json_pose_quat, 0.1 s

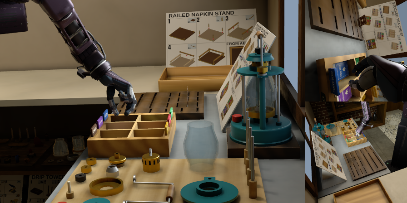R 239 -442 893, -17 -38 -91, 98 -16 -12, 17, tips 13 24 104, 20 55 105, 5 54 105, -8 34 55, -18 33 50. Base. Camera -390 -1686 1263, 49 84 -24, 85 -52 -6
{"arm": {"position": [0.239, -0.442, 0.893], "rotation": [0.089, 0.737, 0.641, -0.193], "gripper": 0.017, "thumb": [0.013, 0.024, 0.104], "index": [0.020, 0.055, 0.105], "middle": [0.005, 0.054, 0.105], "ring": [-0.008, 0.034, 0.055], "little": [-0.018, 0.033, 0.050]}, "base": [0.000, 0.000, 0.000]}

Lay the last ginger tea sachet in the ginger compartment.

{"arm": {"position": [0.244, -0.441, 0.898], "rotation": [0.087, 0.739, 0.640, -0.191], "gripper": 0.018, "ring": [-0.009, 0.034, 0.055]}}
